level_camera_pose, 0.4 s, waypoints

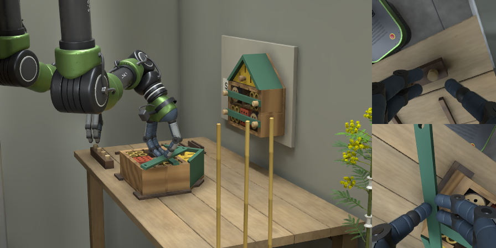R -62 430 1575, 4 100 -3, -87 5 49, 3, tips 0 -11 144, 12 9 144, -12 9 144. L -306 492 2008, -1 100 -9, 13 9 99, 27, tips 0 23 145, 12 -22 147, -12 -22 147. Base. Camera 555, 0 22 98, 100 1 0
R485607644504600497413505549003t500500500i500500500m500500500 L424623752499600491513509599027t500500500i500500500m500500500 B500500500

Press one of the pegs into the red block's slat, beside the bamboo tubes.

R476605659504600500400504502000t500528482i500484493m500483493 Lt500501500
